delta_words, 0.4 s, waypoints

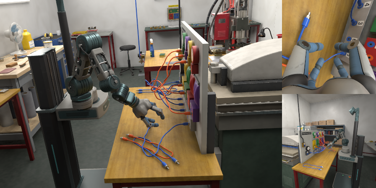R 40 628 1245, 66 71 23, 71 -50 -50, 50, tips 0 -35 158, 35 0 158, 0 34 157, -35 0 157. Base. Camera 1522, -3 36 93, 100 7 0

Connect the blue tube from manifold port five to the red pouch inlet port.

R left 24 down 2 away 16 tipnear 1 ccw 28 tipleft 2 open 1t500500500i500500500m500500500r500500500 B500500500
